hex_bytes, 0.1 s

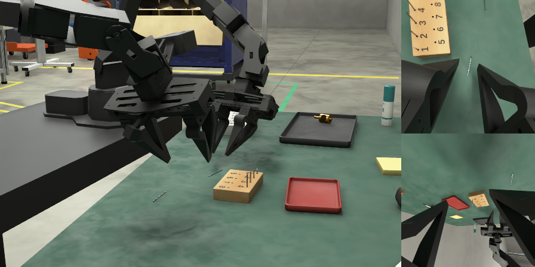R -22 227 745, 39 85 35, -84 17 51, 66. L 36 295 992, -33 84 -43, -79 1 62, 30. Camera 1162, 0 26 97, 100 1 0

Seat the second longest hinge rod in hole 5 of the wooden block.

8008008008008008000007E480B8397FF81B7F58C7
